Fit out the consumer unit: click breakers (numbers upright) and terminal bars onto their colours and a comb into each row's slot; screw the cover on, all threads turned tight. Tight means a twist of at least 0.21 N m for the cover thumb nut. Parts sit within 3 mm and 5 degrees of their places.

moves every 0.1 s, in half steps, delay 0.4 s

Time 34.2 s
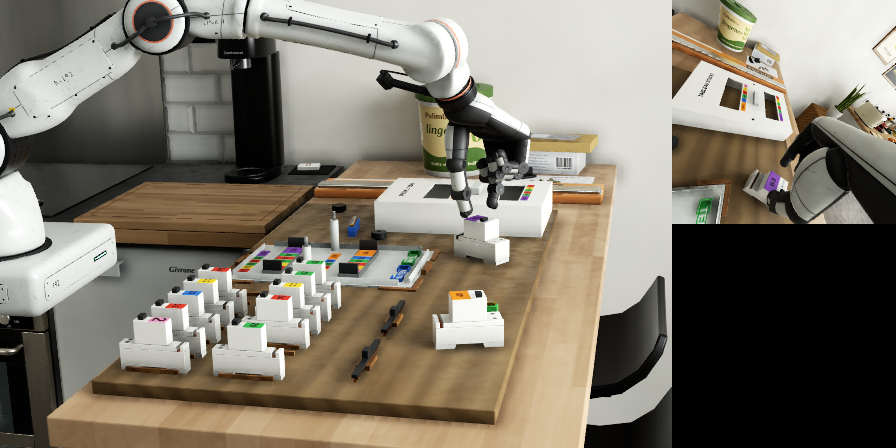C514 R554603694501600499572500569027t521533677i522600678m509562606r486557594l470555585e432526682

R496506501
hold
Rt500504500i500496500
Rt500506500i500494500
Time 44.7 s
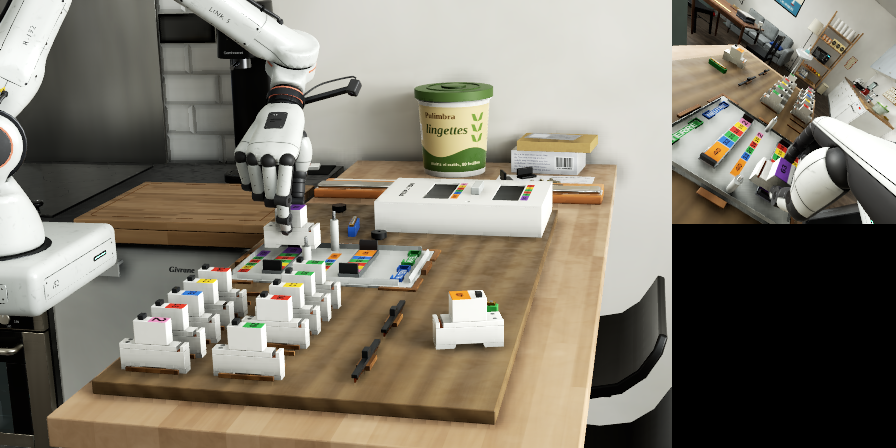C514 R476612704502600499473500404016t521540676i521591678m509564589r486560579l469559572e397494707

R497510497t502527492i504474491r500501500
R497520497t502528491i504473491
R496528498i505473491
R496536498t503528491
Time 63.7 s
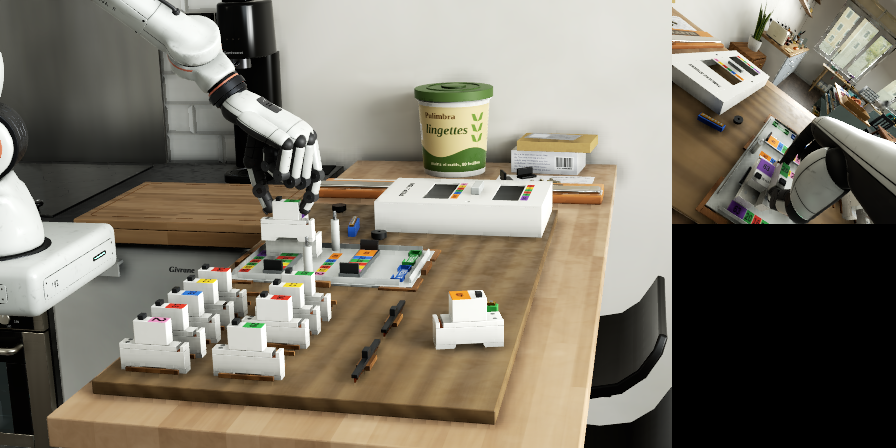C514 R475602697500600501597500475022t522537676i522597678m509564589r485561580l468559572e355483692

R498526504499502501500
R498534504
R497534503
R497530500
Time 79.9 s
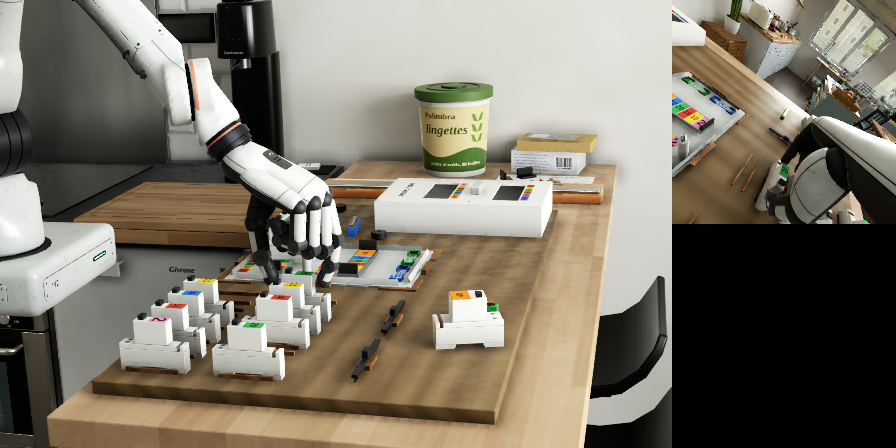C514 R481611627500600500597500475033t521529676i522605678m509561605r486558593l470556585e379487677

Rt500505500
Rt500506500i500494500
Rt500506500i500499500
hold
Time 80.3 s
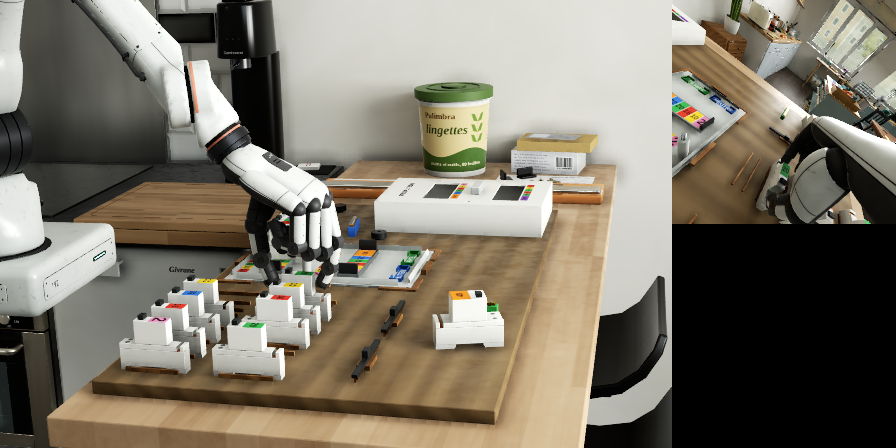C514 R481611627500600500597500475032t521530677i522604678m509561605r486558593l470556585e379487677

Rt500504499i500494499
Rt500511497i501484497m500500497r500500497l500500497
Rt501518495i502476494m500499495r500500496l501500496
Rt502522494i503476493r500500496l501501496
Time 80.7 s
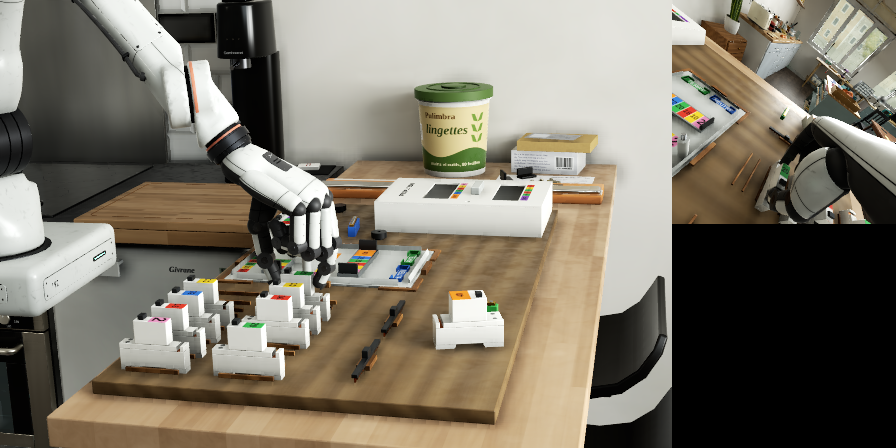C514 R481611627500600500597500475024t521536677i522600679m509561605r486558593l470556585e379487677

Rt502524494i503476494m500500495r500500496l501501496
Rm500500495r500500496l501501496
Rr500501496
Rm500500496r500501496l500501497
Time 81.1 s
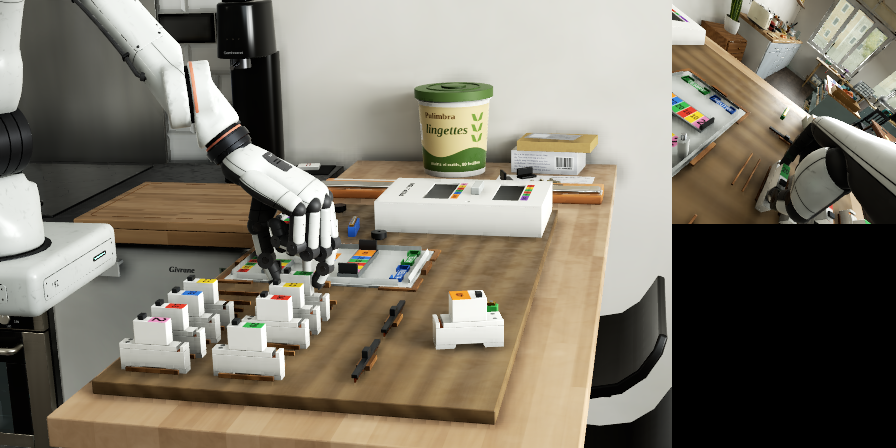C514 R481611627500600500597500475021t521536677i521597678m509561601r486557590l470556582e379487677

Rm500500496r500501496l500501497
R500496500
R500486500m500501497r499501497l500501497
R499470501
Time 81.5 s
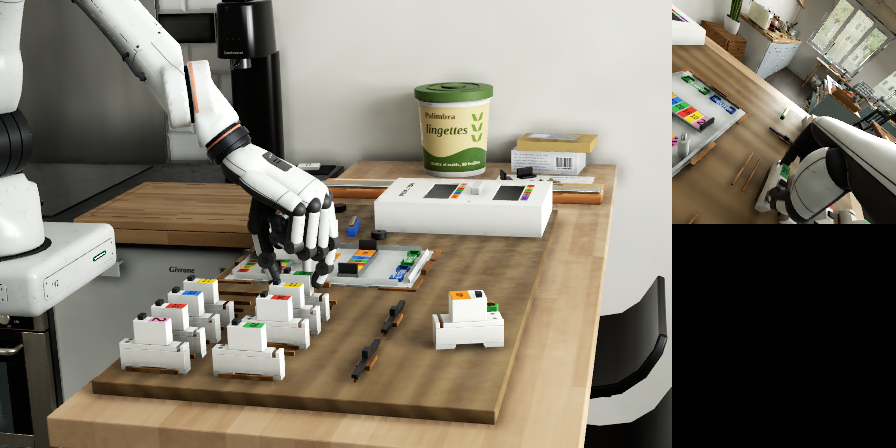C514 R481611627500600500597500475021t521536677i521596678m510561595r486558585l470557577e379487677

R497452508i504477493m500502498r499502498l500501498
R495440521
R489446556m500502498r500502499
R484460593
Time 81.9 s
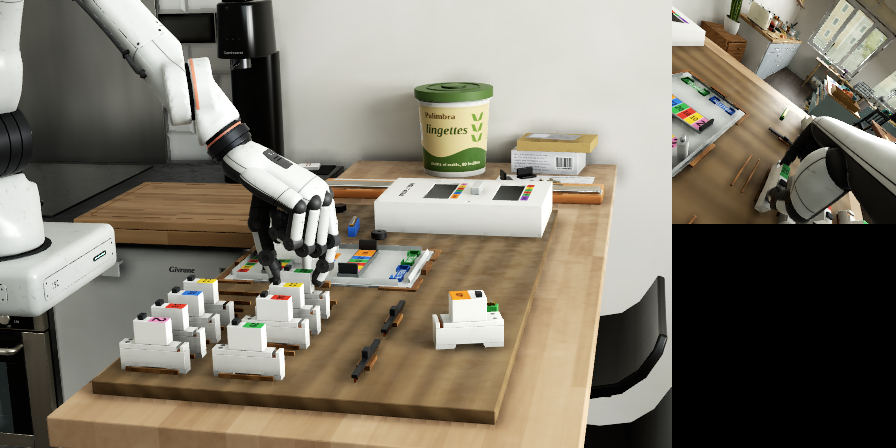C514 R482609627500600500597500475022t521536677i521596678m510562592r486559581l469558574e379487677

R481472612
R479476614
R481476612
R482476614
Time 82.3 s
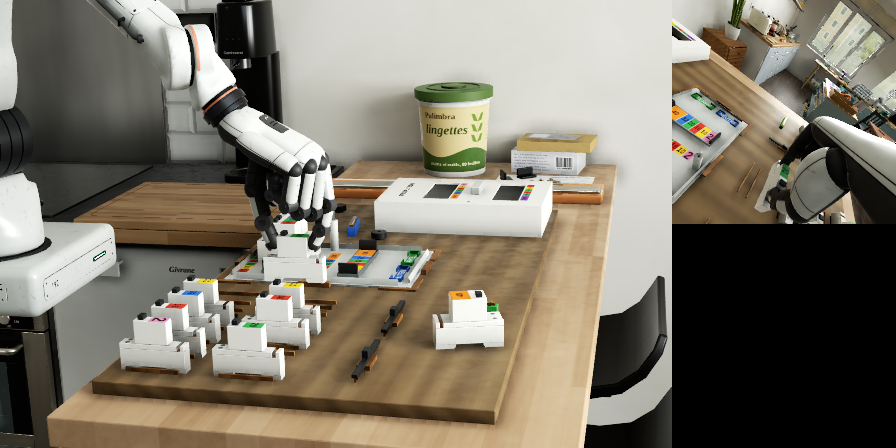C514 R480598635501600500597499475023t521536677i522596678m510564589r486560580l469559573e371484683

R481478615
R481484612
R483512603
R486542586503498500500
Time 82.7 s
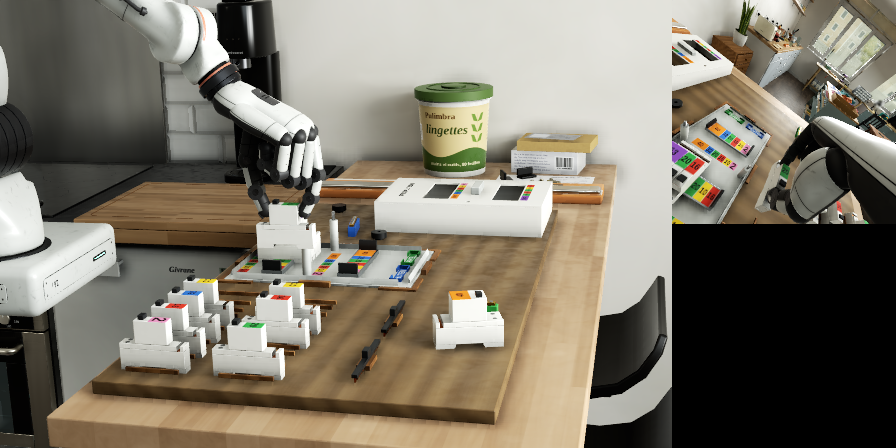C514 R476592663501600499597499475023t521536677i522596678m510564589r486561580l469559572e353483693

R490560555
R496556522
R500534506
R499510501
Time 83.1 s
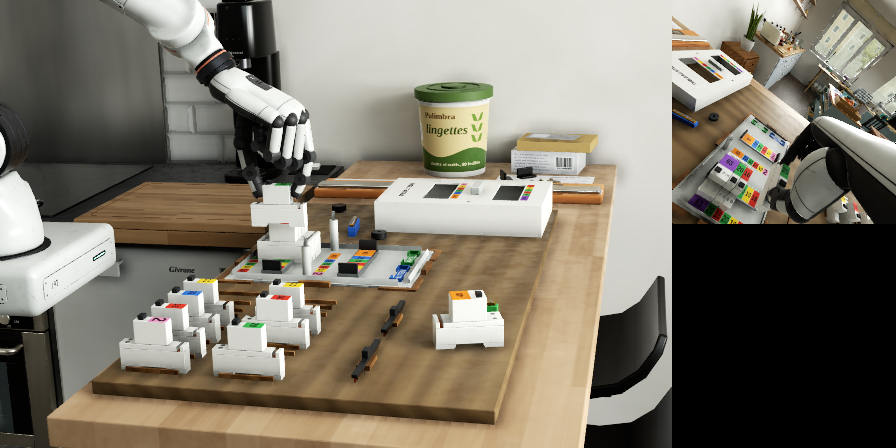C514 R472595685501600499597499475023t521536677i522596678m510564589r486561580l469559572e347483692

hold
hold
hold
hold
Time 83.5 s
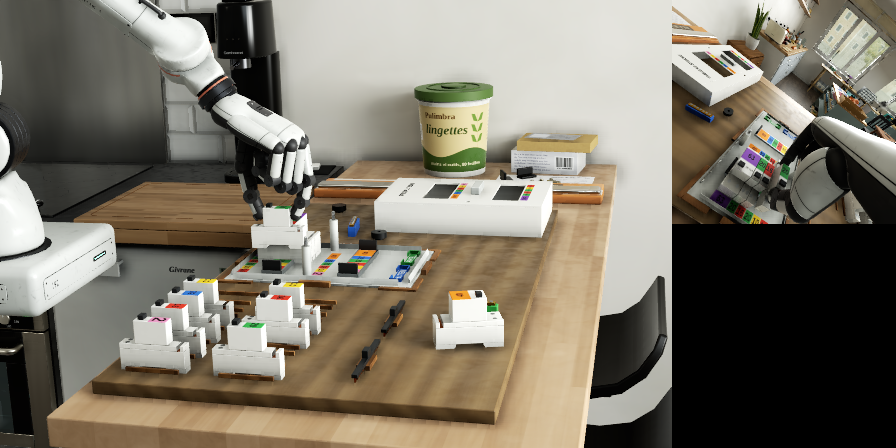C514 R472603688501600500597499475023t521536677i522596678m510564589r486561580l469559572e352483692

R500500497
R499500496
hold
hold
hold
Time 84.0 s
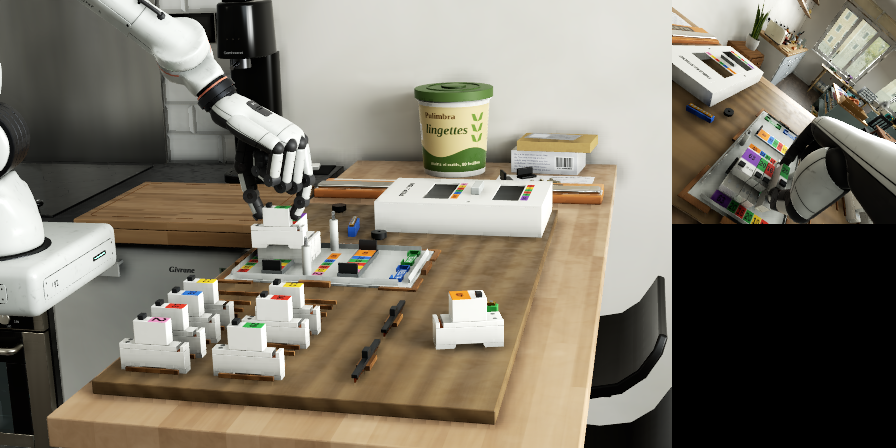C514 R472602688501600500597499476023t521536677i522596678m510564589r486561580l469559572e351483692

R501512501501502501500
R504526504503502503500
R503532503
R501532501501500501500
R499530499
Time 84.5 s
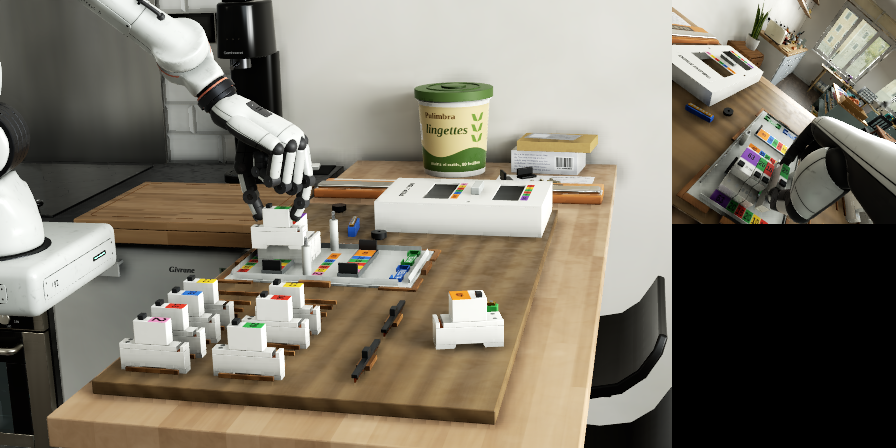C514 R472603688501600500597499475023t521536677i522596678m510564589r486561580l469559572e353483692

R499530499
R494536500
R494542500
R494536497
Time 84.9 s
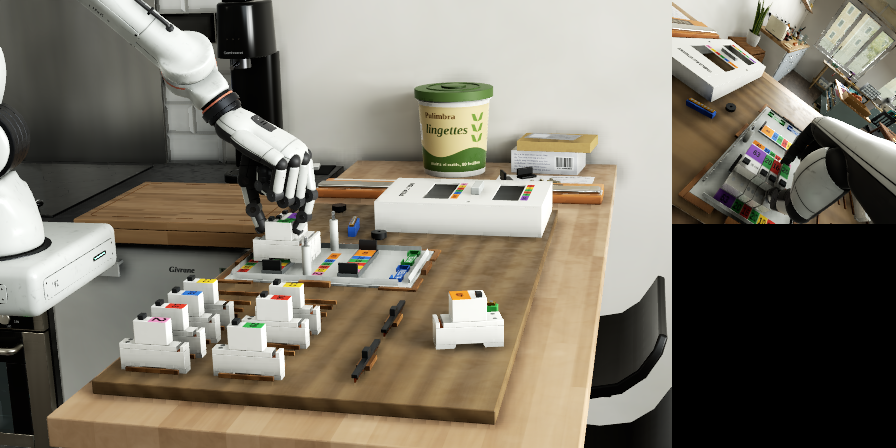C514 R473610689499600502597502475023t521536677i522596678m510564589r486561580l469559572e359483692

hold
R493534495
hold
hold
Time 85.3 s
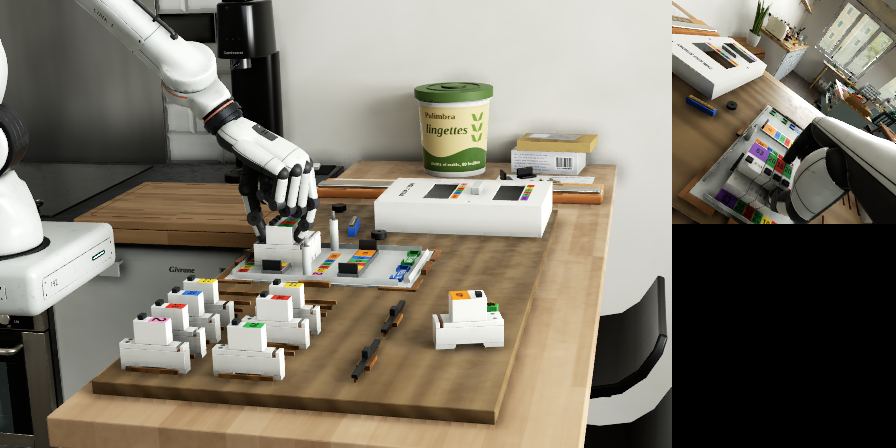C514 R473612689500600502597501475023t519535676i521595677m510564589r486561580l469559572e361483692

R493520495
R493508495
R495498494
R494490497
R496490498
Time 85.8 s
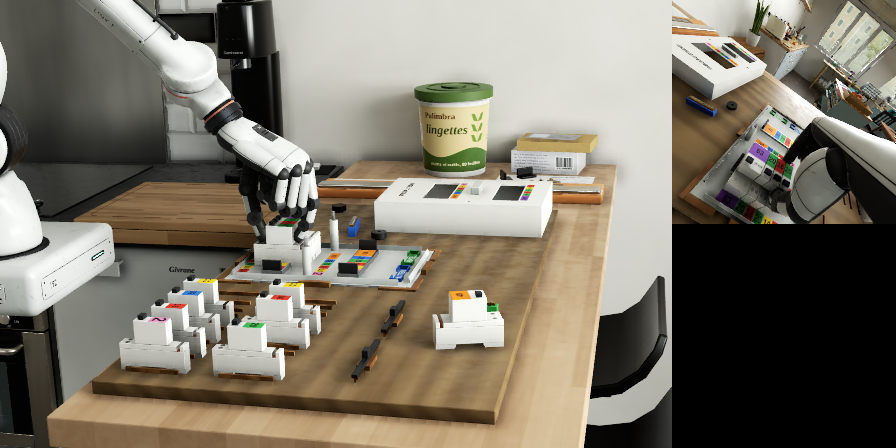C514 R473612689499600502597501474023t519535676i521595677m510564589r486561580l469559572e362483692

hold
hold
Rt501518496i502483496
Rt501506499i501494499
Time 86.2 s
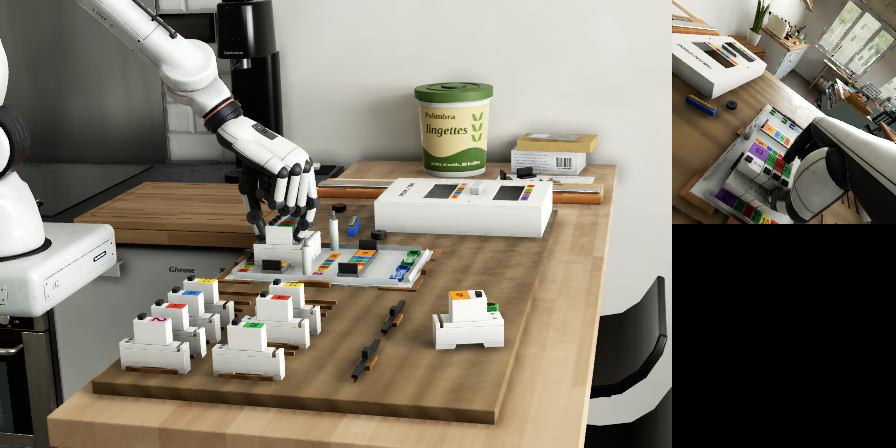C514 R473611689499600502597502474023t520536677i522596678m510564589r486561580l469559572e359483692

Rt500499500i500501500
Rt500499500i500501500
Rt500498500i500501500
Rt500498500i500501500
Rt500497500i500502500
Ri500503500
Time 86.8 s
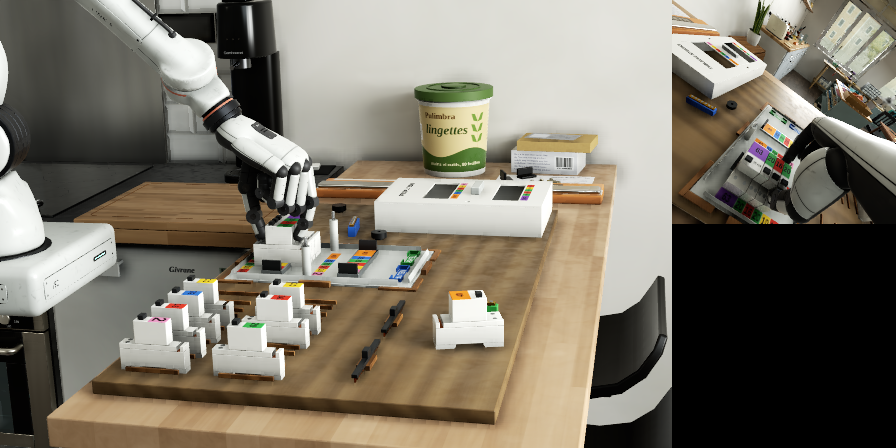C514 R473611689499600501597501475025t521535677i522598678m510564589r486561580l469559572e359483692

Ri500501500m500500501r500500501l500500501
Rm500499507r500498506l500499502
R499494499t501498500i500501500m499499508r500498505l501497507
R497470494t501497500i500503500m499500508r500498509l501498505
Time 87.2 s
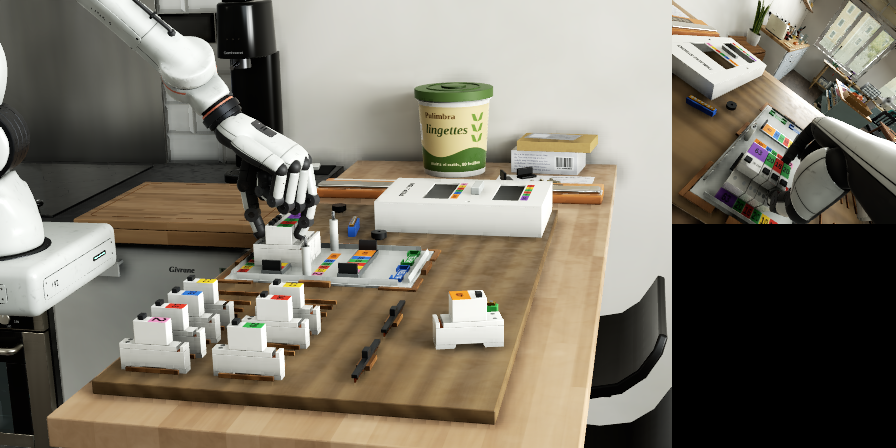C514 R473610689499600502597502475028t521533677i522600678m510564589r486561580l469559572e359483692

R494446484m499500508l502497505
R484452453m500500503r500499507l501498504
R471476421500500500500m500500503r500499504l501498504
R465492405m500500503
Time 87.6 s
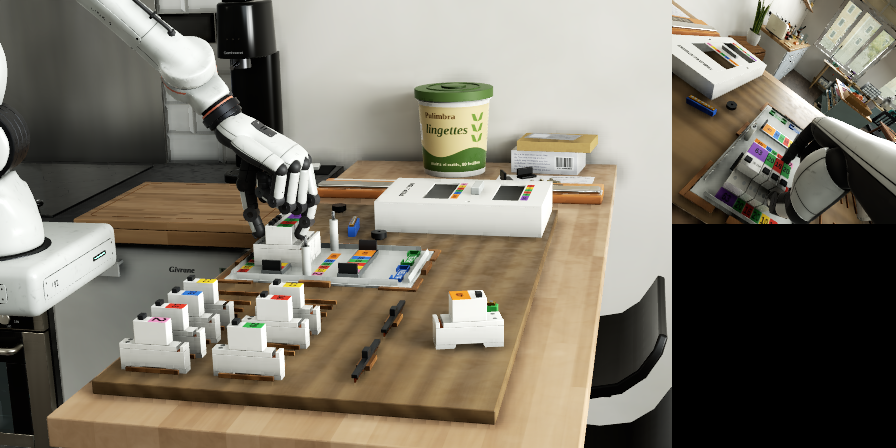C514 R473609689499600502597502475031t521530677i522602678m509563596r486559585l469557577e357483692

R466498406499500499500m500500503r500500502l500501502
R466502409497500500500m500500502
R465502405m500499502
R465502405l500501501
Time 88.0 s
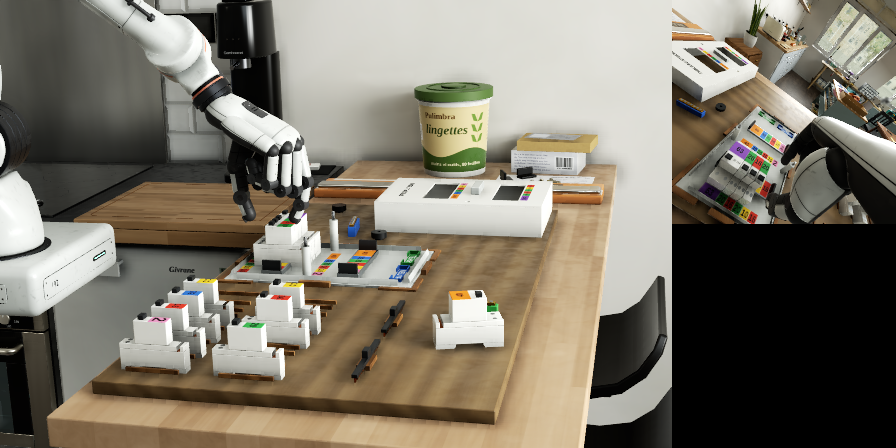C514 R468601677499600502597501475034t521529677i522604678m509563601r486557593l470554582e348483694

R462504399
R458506392m500500501
R458506389
R461504392496500501500
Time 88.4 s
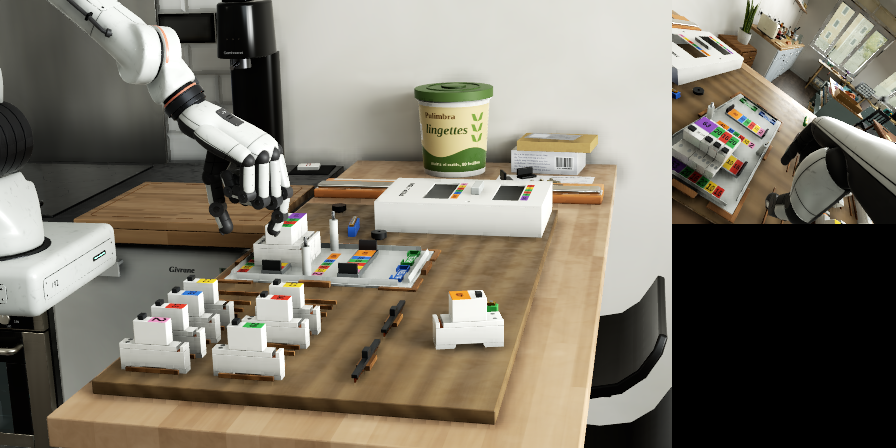C514 R462601659500600502597500475034t521528677i522604678m509563604r486557594l470555584e348483696

R466504412
R476504438
R486502467
hold
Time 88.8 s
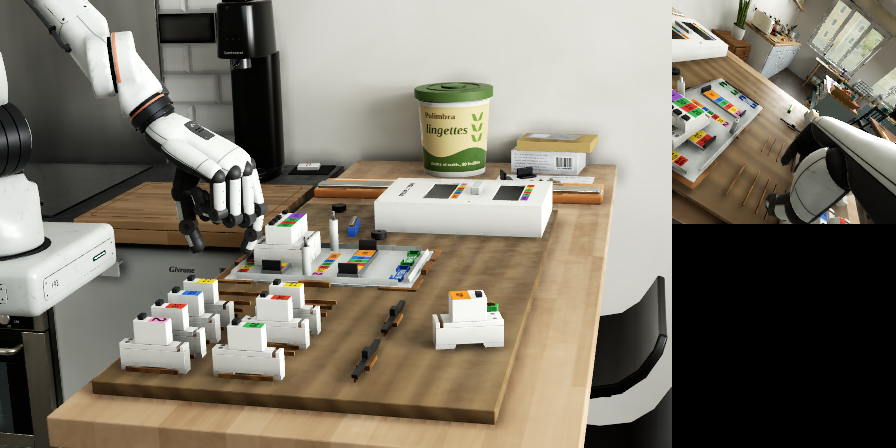C514 R454602636501600502597500475033t521528677i522604678m509562605r486557594l469556585e353483695

hold
hold
R500500500500500500500
hold
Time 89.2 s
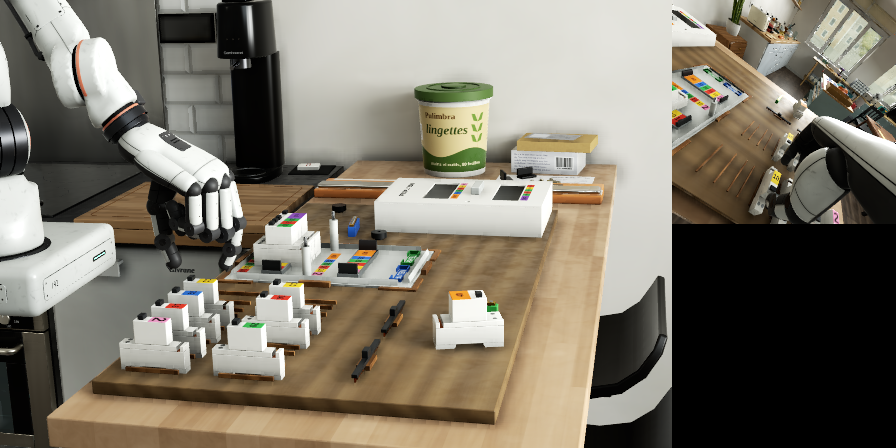C514 R448602622501600501597499475033t521528677i522604678m509562605r486557594l469556585e358483690

R499508499
R497526500
R497540503499498499500
R499542501
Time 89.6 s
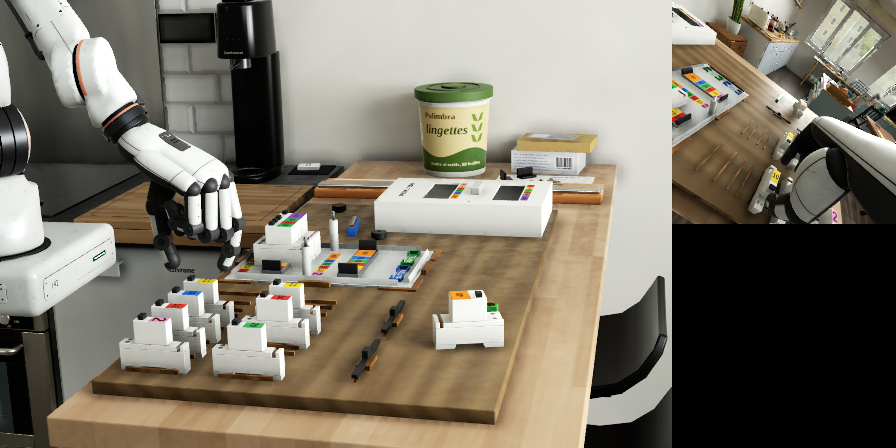C514 R448602622500600500597500475033t521528677i522604678m509562605r486557594l469556585e358483691

R500530500
R499514501
hold
hold
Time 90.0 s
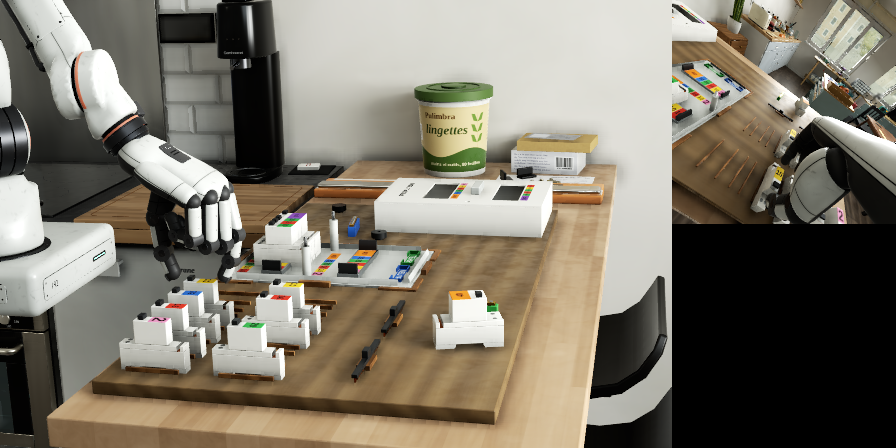C514 R448608622501600500597499476033t521528677i522604678m509562605r486557594l469556585e361483687

Rt500507500i500495500
hold
Ri500495500
Rt500505500i499494500
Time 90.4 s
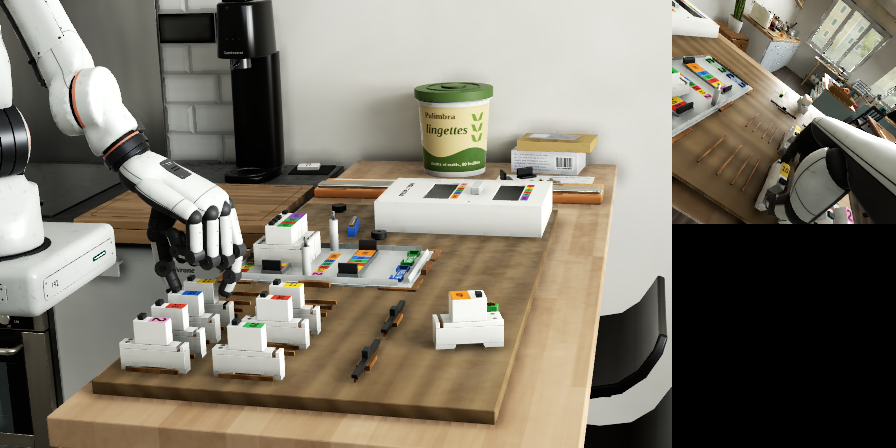C514 R448611622501600500597499476033t521528677i522604678m509562605r486557594l469556585e362483686

Rt500505500
Rt500503499i500496499
Rt501511497i502489497m500500497r500500497l501500498
Rt501519495i503480495m500499495r500500496l501501496
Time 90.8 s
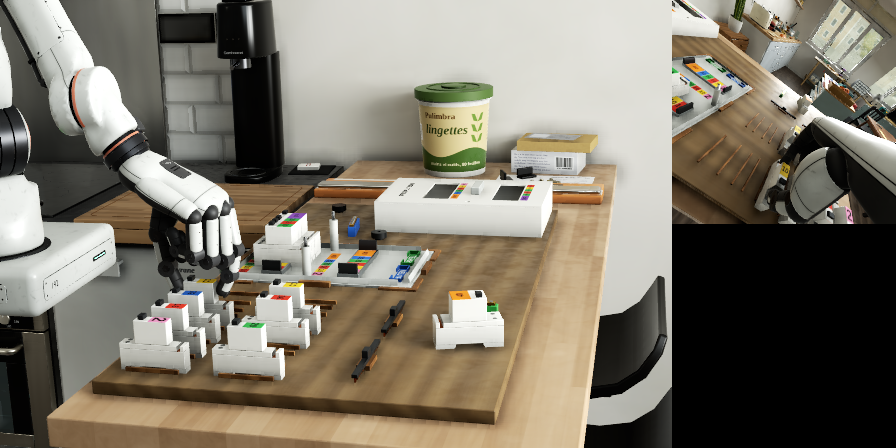C514 R448611622501600500597499476025t522535677i522600678m509562605r486557594l469556585e362483686

Rt502523494i503478494r500500496
Rt501523494i502478494m500500495r500500496l501501496
Rm500500495r500500496l501501497
Rr500500496l501501497
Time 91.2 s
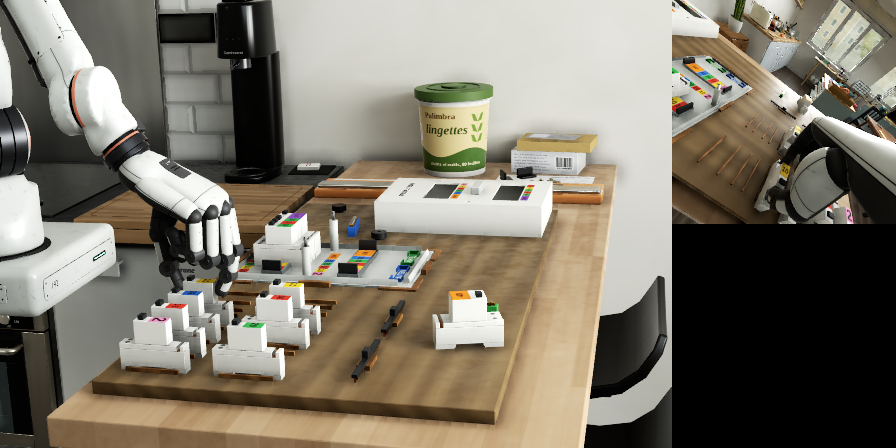C514 R448611622501600500597499476022t522536677i522598678m509562604r486557593l470556583e362483686

Rt502523494i503478494m500500496r500501496l500501497
Rm500500496r499501496l500500497
Rm500500496r499501496l500500497
Rm500501496r499501496l500501497
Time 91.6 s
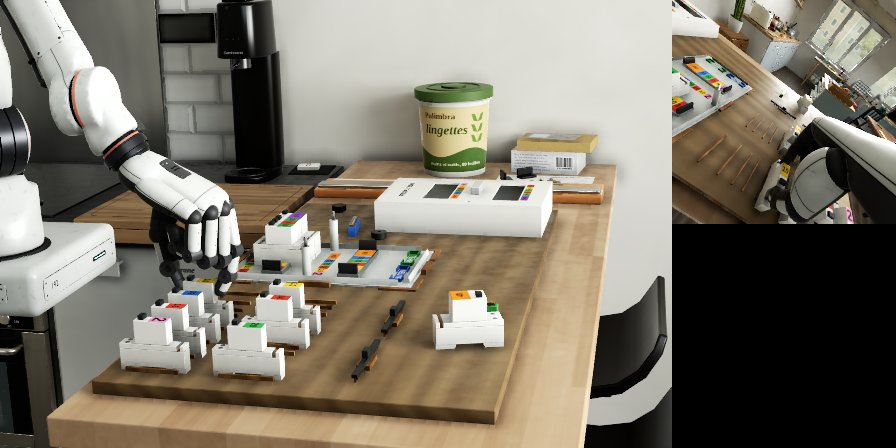C514 R448611622501600500597499476021t521537677i521597678m509561598r486557588l470557579e362483686

R500498503
hold
R500498500m500502498r500502498l500501499
hold
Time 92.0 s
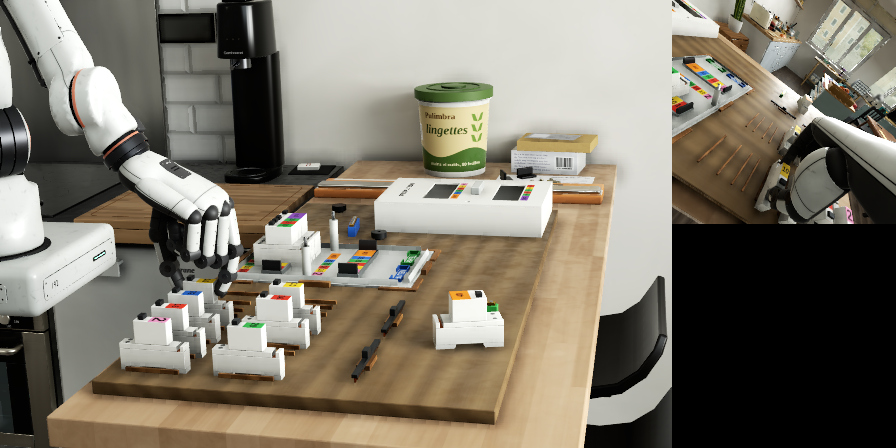C514 R448611622501600500597499476021t521537677i521597678m509561593r486558583l470558575e362483686

R500496500
R499486501
R500472503
R506468522
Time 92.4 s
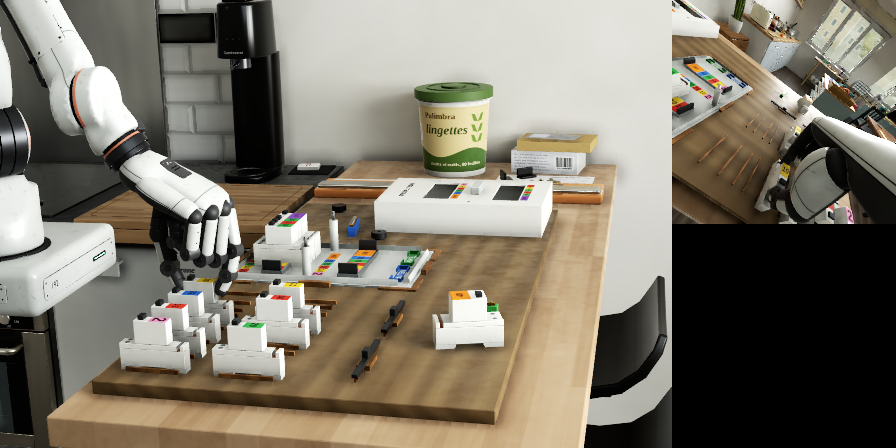C514 R448611622501600500597499476022t521537677i521597678m509563589r486560580l469560573e362483686

R516472547
R527480581
R536488602
R540492609
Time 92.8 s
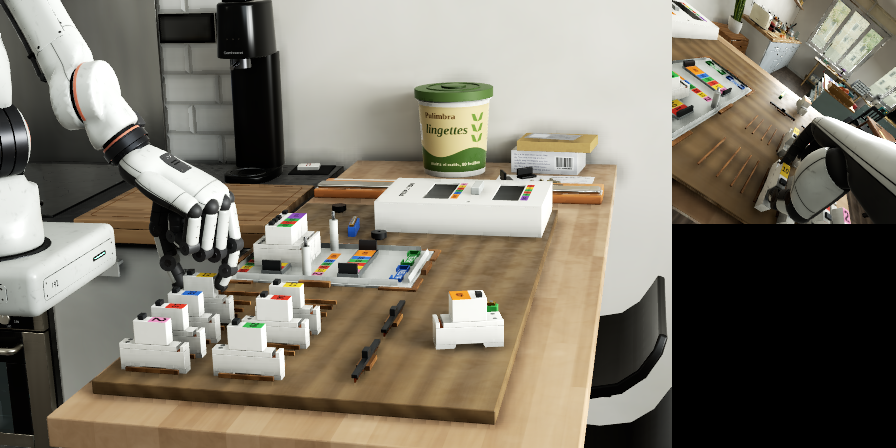C514 R448608622501600500597499476022t521537677i521597678m509564589r486560580l469560573e360483688

R539492605
R535492595
R532492585
R529494582
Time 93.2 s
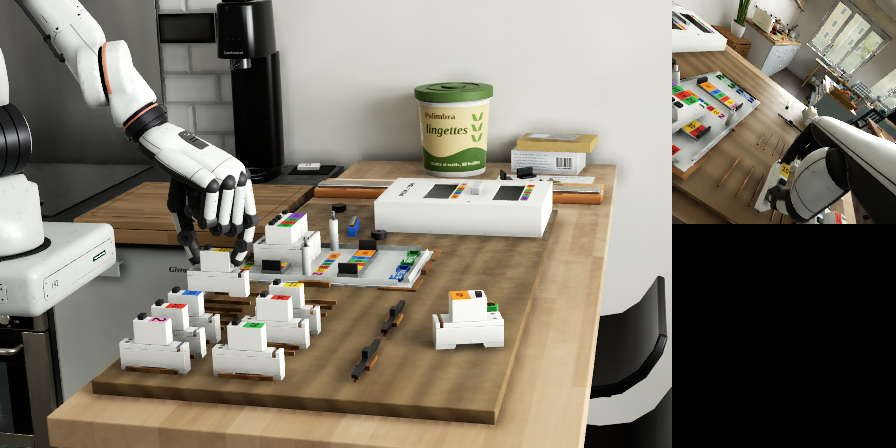C514 R454604638501600499597499476022t521537677i521597678m509564589r486560580l469560573e353483695

R529494582
R529492579
R529494579
R525498569
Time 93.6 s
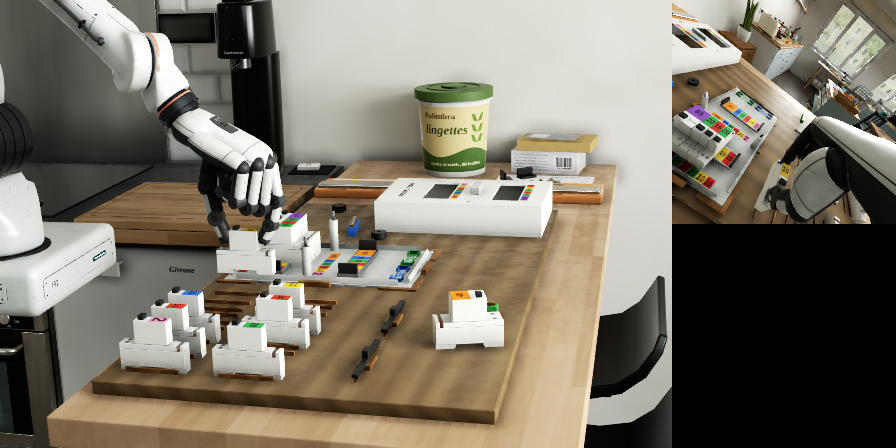C514 R462603659500600499597499476022t521537677i521597678m509564589r486560580l469560573e348483695

R520502555
R510502532
hold
hold
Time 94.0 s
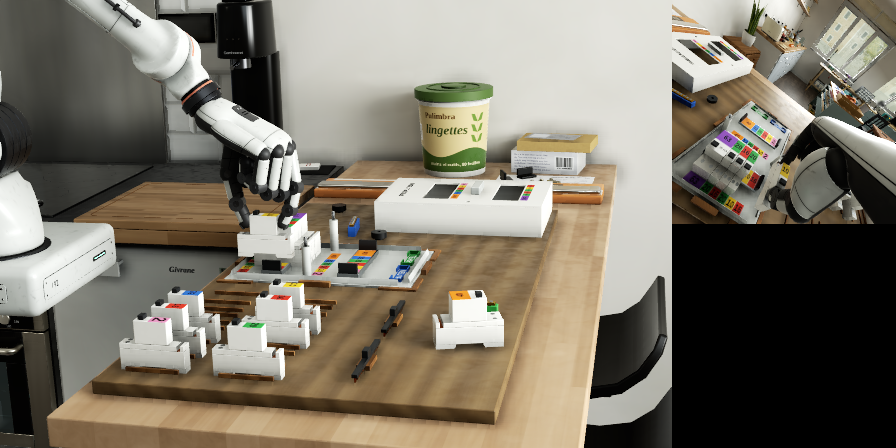C514 R468602676500600499597499476022t521537677i521597678m509564589r486560580l469560573e349483693

hold
R499498499501500499500
R499502499
R499514501503500500500
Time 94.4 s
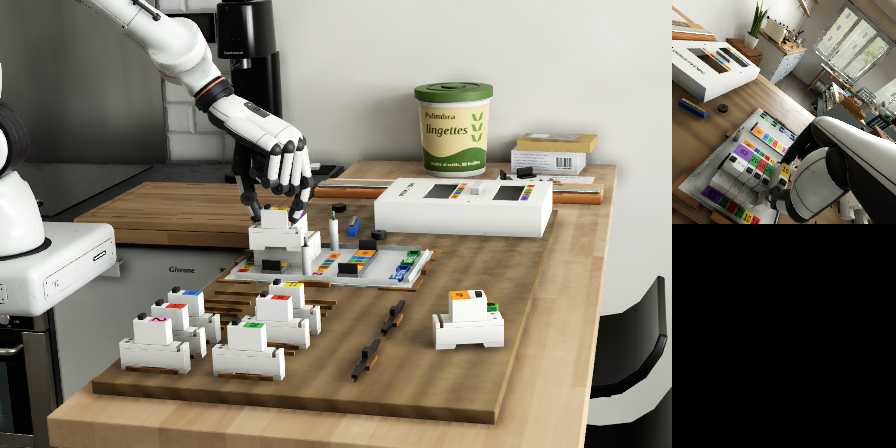C514 R471602684500600499597499475022t521537677i521597678m509564589r486560580l469560573e351483692

R500526503503500503500
R499534501
R500534500
R497532500
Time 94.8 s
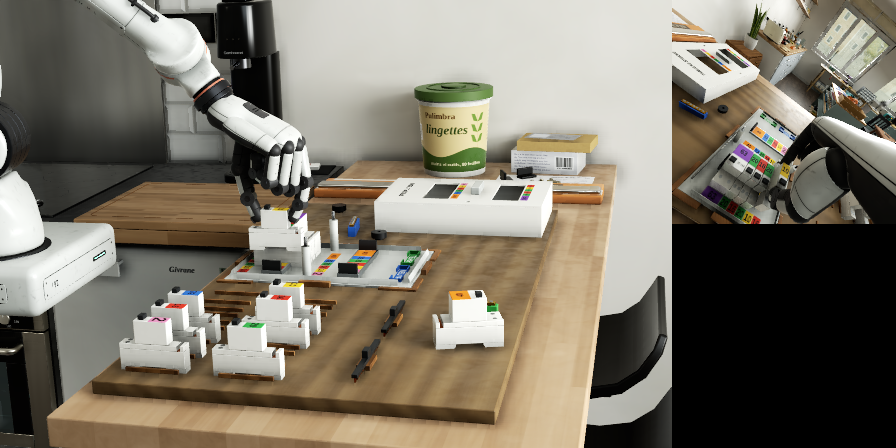C514 R471603684501600500597499475022t521537677i521597678m509564589r486560580l469560573e352483692

R497528500
R496536498
R496544498501500501500
R496536498
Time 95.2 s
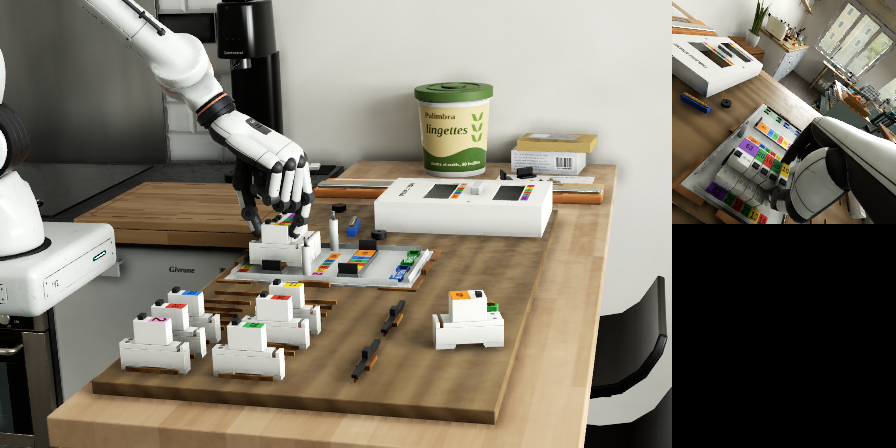C514 R471610684499600501597501475022t521537676i521597678m509564589r486560580l469560573e357483692

R494536497
hold
hold
R495522494
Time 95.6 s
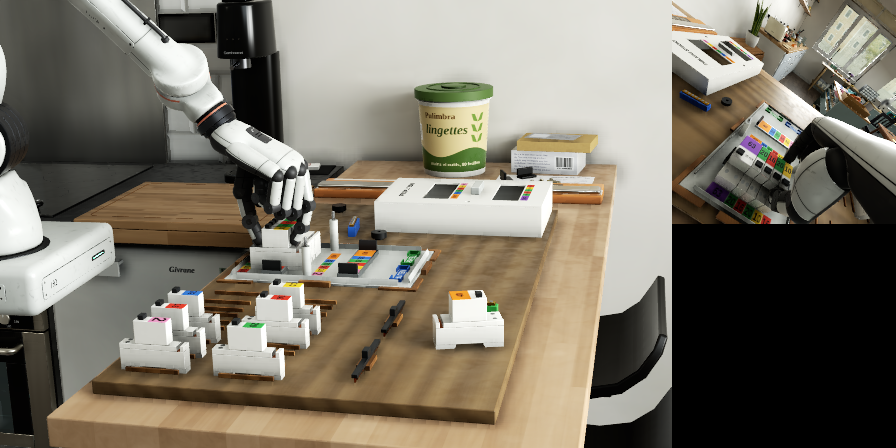C514 R472612685501600501597500475023t519536676i521596677m509564589r486560580l469560573e360483692

R493510495
R496500496
R497490497
R499490499500500500500
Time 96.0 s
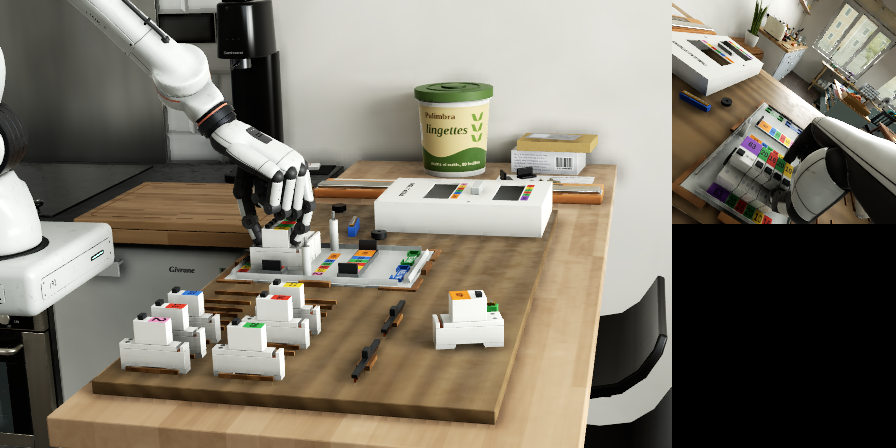C514 R472612685501600502597500475023t518536676i521596677m509564589r486560580l469560573e360483692

R499492499
hold
hold
Rt501511498i501488498
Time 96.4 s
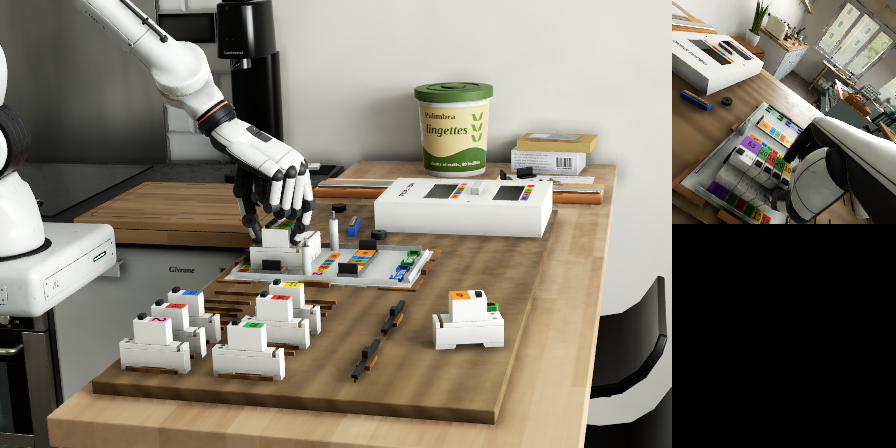C514 R471612684500600502597501475022t520537676i521597678m509564589r486560580l469560573e358483692

Rt500499500i500499500
Ri500501500
Rt500499500i500502500
R497498500t500499500i500502500
Rt500498500i500502500
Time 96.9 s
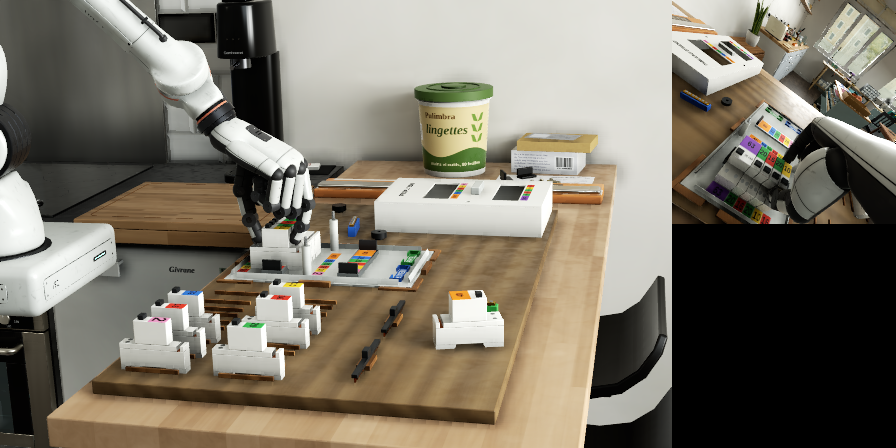C514 R471611684500600502597500475023t520536677i521598678m509564589r486560580l469560573e358483692

hold
Rt500497500m500499503r500499502l500499502
Rt501498500i500499500m500498509r500499505l501497504
Rt501499500i500499500m500497511r500499505l501497508
R499484496t501496500i500503500m500498510r500498509l501499504
R499456493i500504500m500500503l500500502
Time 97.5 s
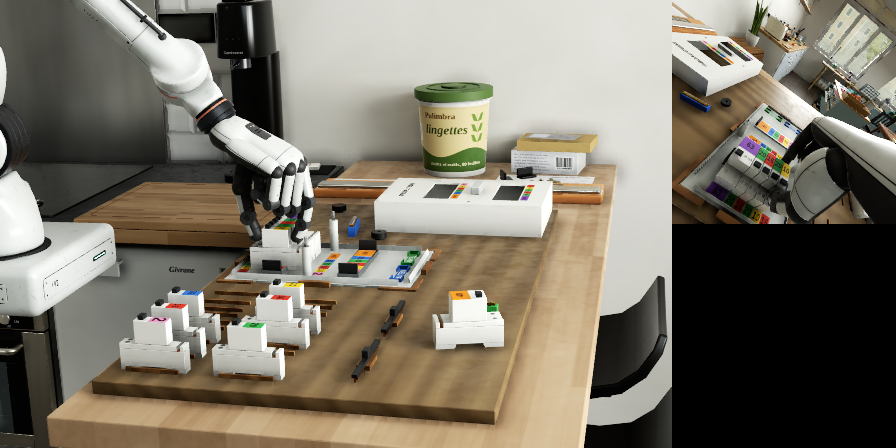C514 R471611684500600502597500475028t520533677i521601678m509564589r486560580l469560573e357483692

R500446470m500500503r500499507l500500502
R502464434m500500503r500500503
R504484407m500500503r500500503l500500502
R505496395499500501500m500501503l501500502
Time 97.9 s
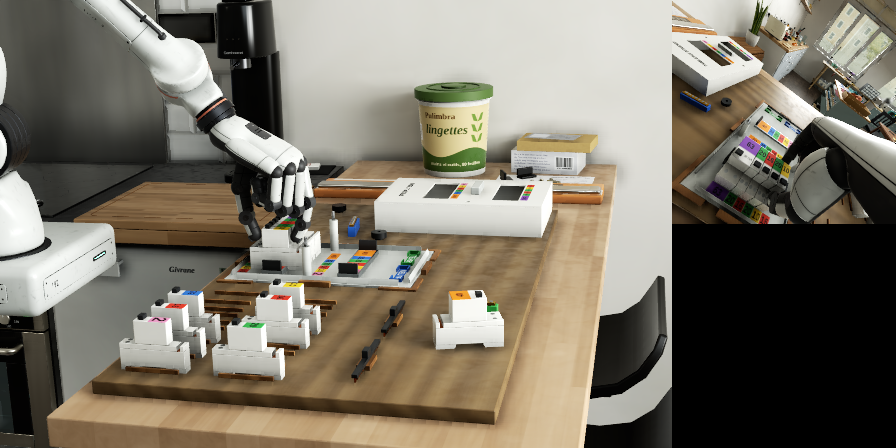C514 R471608684500600502597500475030t521530677i521602678m509561601r486558588l469557579e354483692

R504500391l501500502
R502502387
R503502381l500499502
R504504380496502498500
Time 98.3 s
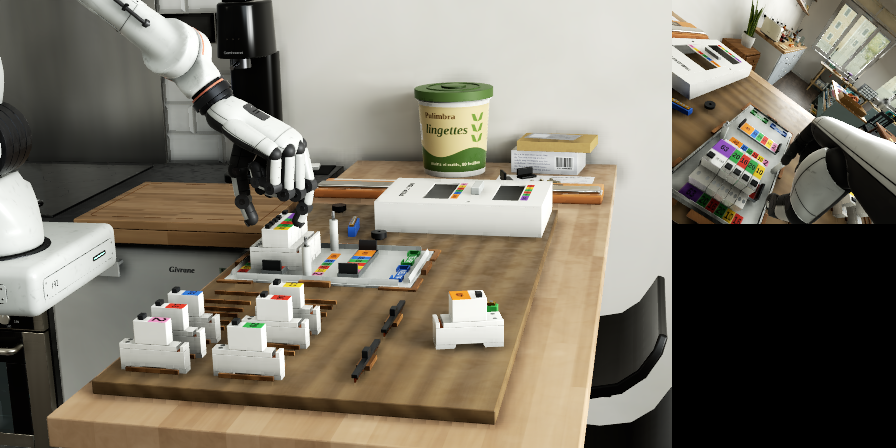C514 R472601672500600502597501475033t521528677i521605678m509561603r486557593l469557581e353483693

R504504380
R504502383
R504502386
R504502386
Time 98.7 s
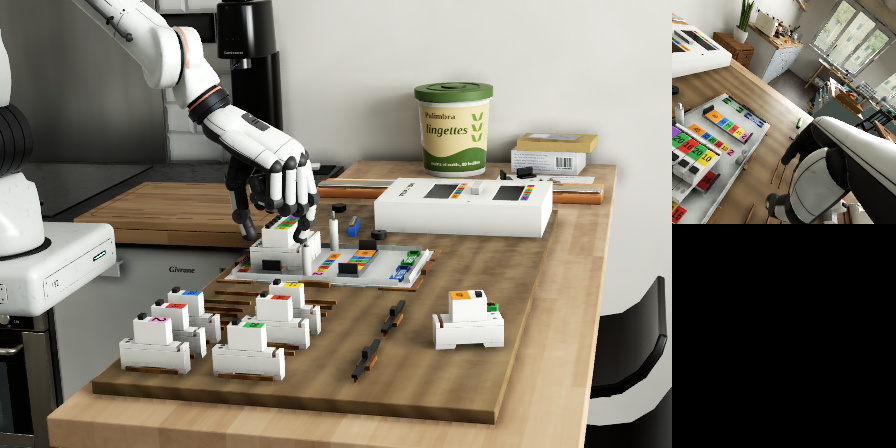C514 R473601647500600502597501475034t521528677i521605678m509562605r486557594l470557583e362483689

R504502391
R503502411
R501500436
R500498470
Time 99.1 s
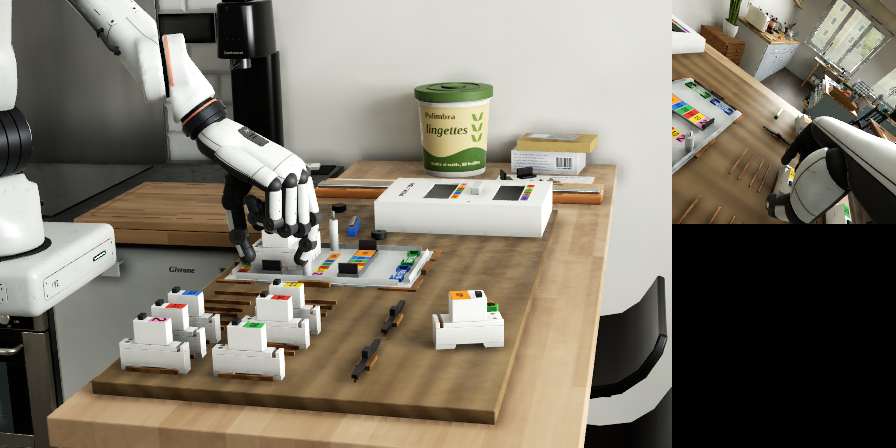C514 R474602621500600502597500475034t521528677i521605678m509562605r486557594l469556584e372485679

hold
hold
hold
hold
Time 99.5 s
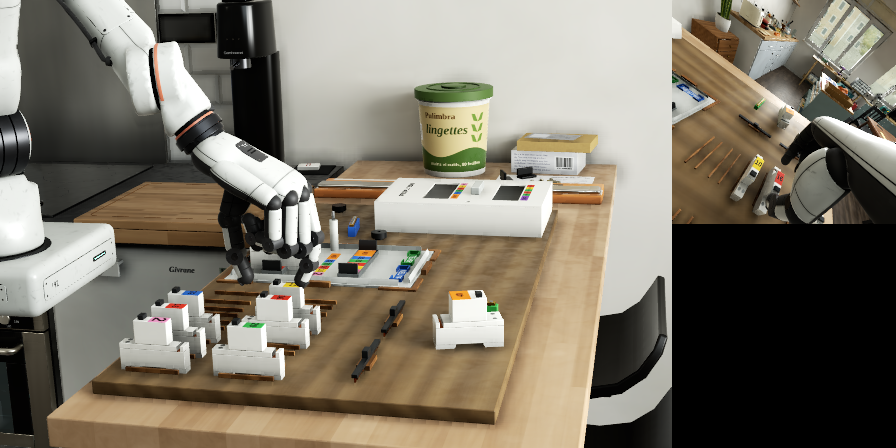C514 R475602600500600501597500475034t521528677i521605678m509562605r486557594l469556584e379489668

hold
hold
hold
hold
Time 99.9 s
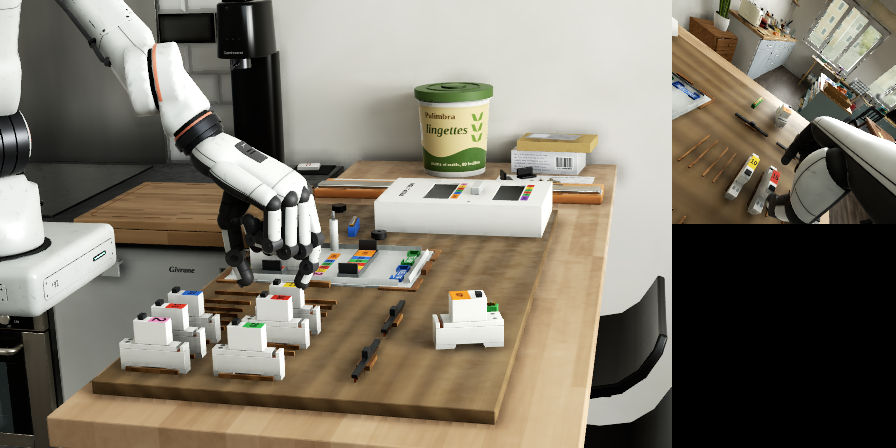C514 R475602600501600500597500475034t521528677i521605678m509562605r486557594l469556584e379489669

R496518504
R493536504
R494542503500498500500
R497534500
R499518501499500499500
hold
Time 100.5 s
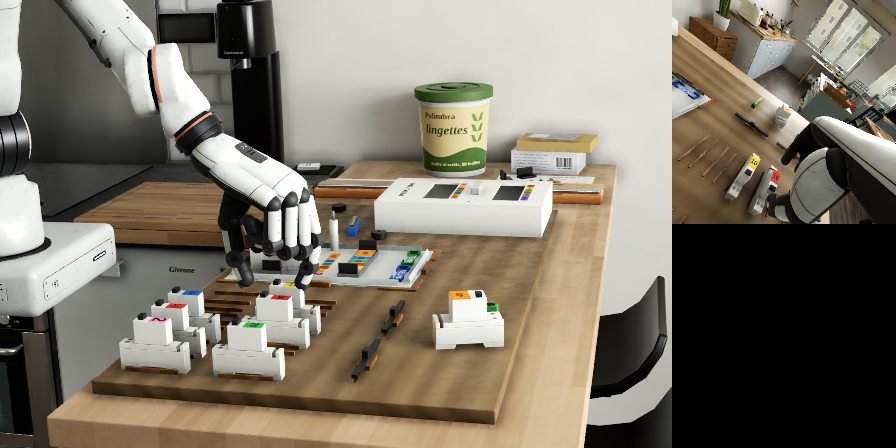C514 R475604600501600500597499475034t521528677i521605678m509562605r486557594l469556584e380489668

R499498501
Rt500503500i500497500
Rt500505500i500494500
Rt500505500
